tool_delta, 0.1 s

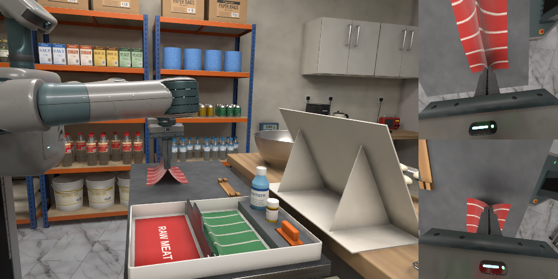R -159 310 1075, 2 100 6, -97 3 -24, 2. L -212 311 1289, 4 100 -4, -97 3 -24, 2. Base. Camera 387, 0 18 98, 100 -3 0

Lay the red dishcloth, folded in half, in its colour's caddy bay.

R547498448502501500498 L552498453502500499498 B500500500
